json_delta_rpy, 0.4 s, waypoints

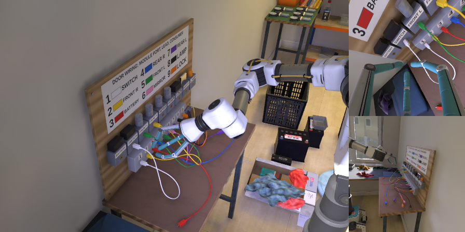R 643 61 247, 73 13 -67, -66 -12 -74, 23, tips 0 -18 199, 16 9 199, -16 9 200. Base. Camera 268 869 1025, 29 -76 -58, -93 -36 0

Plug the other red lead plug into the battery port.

{"arm": {"position": {"x": -83.0, "y": 60.4, "z": -49.2}, "rotation": {"roll": -0.2, "pitch": 2.1, "yaw": 29.4}, "grip": 0.14, "thumb": {"thumb_x": 0.0, "thumb_y": -0.2, "thumb_z": 0.1}, "index": {"index_x": 0.4, "index_y": 0.1, "index_z": 0.1}, "middle": {"middle_x": -0.1, "middle_y": 0.1, "middle_z": 0.2}}, "base": {"forward": -0.2, "left": 0.1, "turn_left": 0.0}}
